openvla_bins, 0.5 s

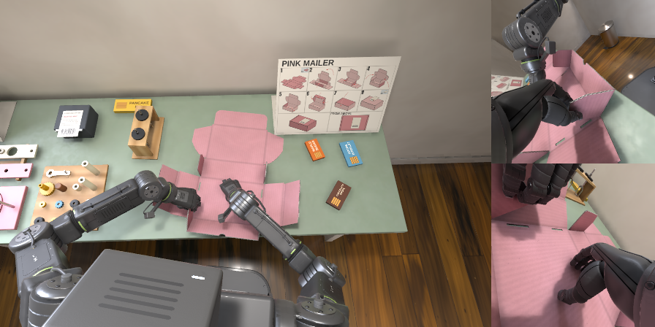R -61 118 1065, 0 38 92, -48 -81 33, 49, tips 13 9 105, 18 70 105, 3 71 106, -11 71 102, -23 73 92. L -186 152 994, 0 40 92, -100 -8 3, 0, tips 14 -34 105, 17 -44 105, 3 -45 106, -11 -46 102, -23 -41 92. Base. Camera 1042, 0 -39 -92

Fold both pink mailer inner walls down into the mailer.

128 128 128 128 128 128 164 128 128 128 128 128 128 128 128 128 128 128 128 128 128 128 130 119 153 128 128 128 0 128 128 128 128 128 128 128 128 128 128 128 128 128 128 128 128 128 128
